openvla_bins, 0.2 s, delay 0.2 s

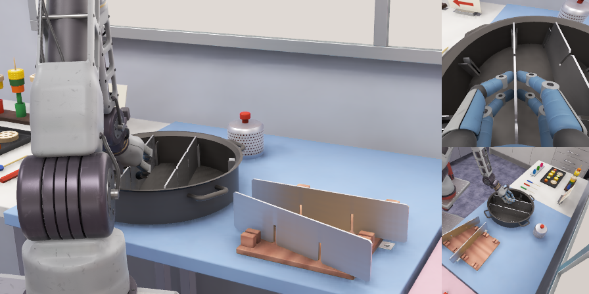R -191 45 1650, 17 35 92, 98 1 -18, 0, tips 19 -8 146, 18 8 147, -18 8 147, -18 -8 146. Base. Camera 656, -3 -94 -34

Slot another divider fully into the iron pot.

128 127 128 128 128 128 11 128 127 128 128 129 128 128 129 128 128 127 128 128 128 128
